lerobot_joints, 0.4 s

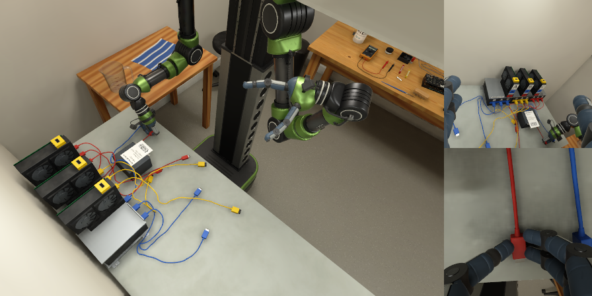R joints 1 -10 100 40 -95 91, 385 -157 878, -6 0 -100, 2 -100 0, 10, tips 0 -13 143, 12 14 145, -12 14 146. L joints 66 19 137 132 -107 100, 367 352 1426, 81 -50 -29, -40 -85 34, 126, tips 0 75 145, 12 -74 147, -12 -74 147. Torso joints 768. Base. Camera 804 552 1934, -46 -32 -83, -65 76 7
{"right_j1.pos": 1.3, "right_j2.pos": -9.5, "right_j3.pos": 100.4, "right_j4.pos": 39.9, "right_j5.pos": -94.8, "right_j6.pos": 90.5, "right_grip.pos": 8, "right_thumb_x.pos": 0.0, "right_thumb_y.pos": -13.1, "right_thumb_z.pos": 143.3, "right_index_x.pos": 11.5, "right_index_y.pos": 14.4, "right_index_z.pos": 145.5, "right_middle_x.pos": -11.5, "right_middle_y.pos": 14.1, "right_middle_z.pos": 145.9, "left_j1.pos": 66.3, "left_j2.pos": 19.4, "left_j3.pos": 137.3, "left_j4.pos": 132.4, "left_j5.pos": -106.6, "left_j6.pos": 99.7, "left_grip.pos": 100, "left_thumb_x.pos": 0.0, "left_thumb_y.pos": 75.2, "left_thumb_z.pos": 145.4, "left_index_x.pos": 11.5, "left_index_y.pos": -74.1, "left_index_z.pos": 146.5, "left_middle_x.pos": -11.5, "left_middle_y.pos": -74.1, "left_middle_z.pos": 146.5, "t1.pos": 767.6, "forward.pos": 0.0, "left.pos": 0.0, "turn_left.pos": 0.0}

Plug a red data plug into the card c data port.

{"right_j1.pos": 1.3, "right_j2.pos": -9.7, "right_j3.pos": 105.4, "right_j4.pos": 40.4, "right_j5.pos": -98.6, "right_j6.pos": 93.6, "right_grip.pos": 0, "right_thumb_x.pos": 0.0, "right_thumb_y.pos": 16.3, "right_thumb_z.pos": 125.8, "right_index_x.pos": 11.5, "right_index_y.pos": -11.4, "right_index_z.pos": 132.8, "right_middle_x.pos": -11.5, "right_middle_y.pos": -12.9, "right_middle_z.pos": 132.0, "left_j1.pos": 66.4, "left_j2.pos": 19.4, "left_j3.pos": 137.3, "left_j4.pos": 132.5, "left_j5.pos": -106.6, "left_j6.pos": 99.7, "left_grip.pos": 100, "left_thumb_x.pos": 0.0, "left_thumb_y.pos": 75.2, "left_thumb_z.pos": 145.4, "left_index_x.pos": 11.5, "left_index_y.pos": -74.1, "left_index_z.pos": 146.5, "left_middle_x.pos": -11.5, "left_middle_y.pos": -74.1, "left_middle_z.pos": 146.5, "t1.pos": 767.7, "forward.pos": 0.0, "left.pos": 0.1, "turn_left.pos": 0.0}
